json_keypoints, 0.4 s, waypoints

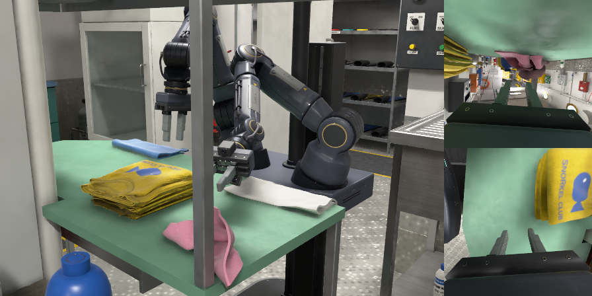R 394 -133 973, 14 2 -99, 99 8 14, 42. L 548 161 944, 91 31 -26, -33 95 0, 32. Base. Camera 1218 801 1267, -71 -65 -26, -67 74 0
{"right": {"points": [378.1, -134.3, 1092.2, 363.6, -134.9, 969.1, 425.1, -130.1, 977.6]}, "left": {"points": [438.4, 123.6, 975.0, 539.5, 185.8, 943.5, 556.4, 136.8, 943.6]}, "base": [0.0, 0.0, 0.000]}

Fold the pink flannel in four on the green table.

{"right": {"points": [378.2, -134.3, 1092.1, 363.7, -134.9, 969.0, 425.2, -130.1, 977.5]}, "left": {"points": [487.2, 144.4, 954.4, 588.4, 206.4, 923.1, 605.2, 157.4, 923.1]}, "base": [-0.2, 0.0, 0.000]}
